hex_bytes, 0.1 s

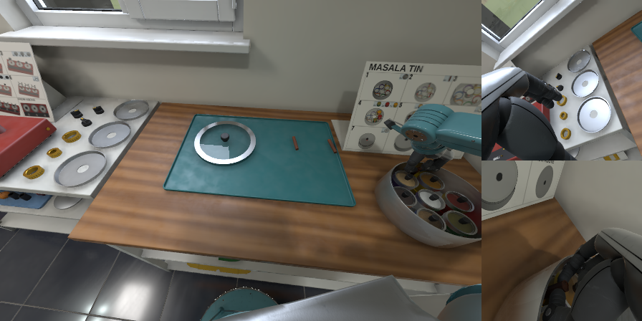R 543 437 312, 10 99 -12, 99 -9 6, 3, tips 18 33 106, 19 58 109, 6 44 64. L -465 95 128, 0 100 0, 20 0 -98, 96, tips 15 12 123, 21 -106 124, 4 -106 125. Base. Head -11 50. Camera 493, 0 77 64, 100 0 0

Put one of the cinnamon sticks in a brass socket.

7F9801768800800800EF68017F97F3800800800800800800800800800800800800000800800800800800800800800800800800800800800
